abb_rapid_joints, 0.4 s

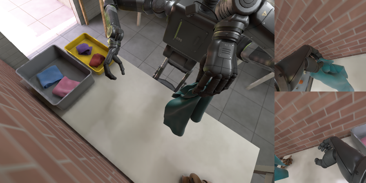R joints 45 75 -51 129 46 -29 108, 453 -173 301, 24 86 -45, 96 -27 0, 35, tips 15 22 124, 21 72 126, 4 72 125, -13 73 121, -28 75 109. L joints 130 32 -84 105 73 -110 85, 449 150 553, 27 12 -95, -88 -38 -30, 1, tips 15 -43 122, 22 -59 125, 4 -59 125, -13 -56 122, -27 -55 109. Torso joints 350. Base. Camera 713 95 892, -38 -21 -90, -60 79 7
T_ROB_R: MoveAbsJ [45.4,74.6,-51.3,128.7,45.9,-28.7,108.1], vmax, fine, tool0;
T_ROB_R: g_MoveTo 34.9;
T_ROB_R: Set_thumb [14.8,22.0,124.3];
T_ROB_R: Set_index [21.1,71.8,125.7];
T_ROB_R: Set_middle [4.1,71.9,125.3];
T_ROB_R: Set_ring [-12.5,72.7,121.4];
T_ROB_R: Set_little [-27.5,74.5,109.3];
T_ROB_L: MoveAbsJ [129.8,32.5,-83.9,105.0,73.3,-110.1,84.8], vmax, fine, tool0;
T_ROB_L: g_MoveTo 1.2;
T_ROB_L: Set_thumb [15.3,-42.9,121.8];
T_ROB_L: Set_index [22.2,-59.1,125.1];
T_ROB_L: Set_middle [3.9,-58.9,125.4];
T_ROB_L: Set_ring [-13.0,-55.7,122.5];
T_ROB_L: Set_little [-27.3,-54.9,108.9];
Set_torso [350.3];
Set_base [0.0,0.0,0.0];

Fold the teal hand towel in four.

T_ROB_R: MoveAbsJ [51.3,70.2,-56.1,126.6,54.7,-25.7,103.4], vmax, fine, tool0;
T_ROB_R: g_MoveTo 32.6;
T_ROB_R: Set_thumb [14.9,24.5,123.8];
T_ROB_R: Set_index [21.1,69.7,125.2];
T_ROB_R: Set_middle [4.1,71.0,125.3];
T_ROB_R: Set_ring [-12.5,71.2,121.4];
T_ROB_R: Set_little [-27.5,74.0,109.3];
T_ROB_L: MoveAbsJ [129.8,32.4,-83.9,104.9,73.4,-110.2,84.8], vmax, fine, tool0;
T_ROB_L: g_MoveTo 0.0;
T_ROB_L: Set_thumb [19.3,-69.2,107.9];
T_ROB_L: Set_index [20.1,-40.5,117.1];
T_ROB_L: Set_middle [4.5,-48.7,120.7];
T_ROB_L: Set_ring [-12.6,-53.2,121.5];
Set_base [0.0,0.1,0.0];
